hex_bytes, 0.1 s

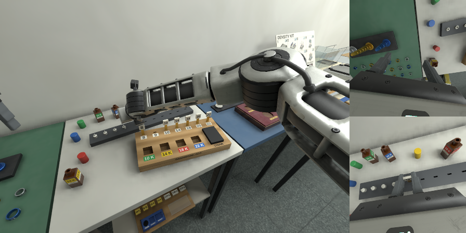R -162 357 443, -32 71 63, 89 0 46, 19. L -452 238 260, 0 100 0, 100 0 4, 85. Base. Camera 1240, 0 63 78, 100 0 0

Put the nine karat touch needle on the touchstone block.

8508037A4800800800DC88008008008008008003A3800800800
